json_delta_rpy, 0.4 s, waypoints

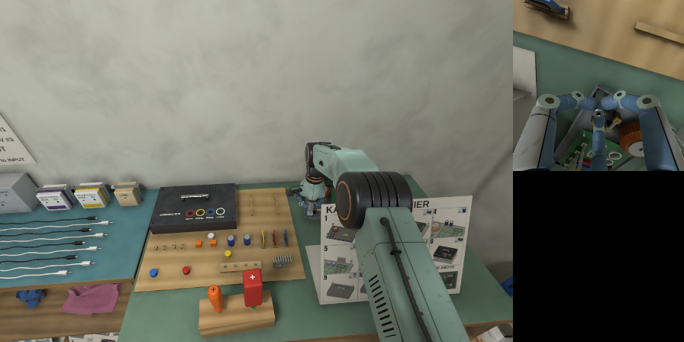R 656 4 45, -6 -1 -100, 98 -19 -6, 8, tips 0 -11 131, 10 7 133, -11 7 133. Base. Camera 56 209 762, 75 -1 -66, -2 -100 0

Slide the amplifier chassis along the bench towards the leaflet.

{"arm": {"position": {"x": -8.0, "y": 2.1, "z": 0.0}, "rotation": {"roll": 0.0, "pitch": 0.4, "yaw": 0.7}, "grip": 0.07, "thumb": {"thumb_x": 0.0, "thumb_y": 15.9, "thumb_z": -12.6}, "index": {"index_x": -25.2, "index_y": -15.5, "index_z": -26.9}, "middle": {"middle_x": 25.8, "middle_y": -15.6, "middle_z": -26.9}}, "base": {"forward": -0.1, "left": 0.0, "turn_left": 0.0}}
